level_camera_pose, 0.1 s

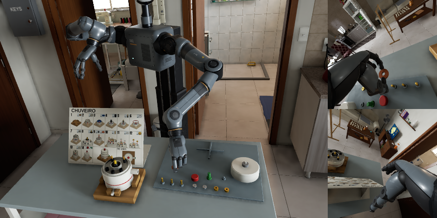R -410 426 1218, 0 100 0, -67 0 -74, 96, tips 17 -13 122, 29 106 123, 6 107 125, -18 107 121. L -9 748 835, 0 100 1, -15 -1 99, 13, tips 17 -25 107, 26 -66 109, 6 -44 66, -13 -42 59. Camera 1717, -4 48 88, 100 8 0
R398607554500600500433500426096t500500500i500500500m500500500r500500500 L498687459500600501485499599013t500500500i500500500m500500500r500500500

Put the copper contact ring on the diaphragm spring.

R397607554500600500433500425096 L485683460499600501490499599000t500498499i500504499
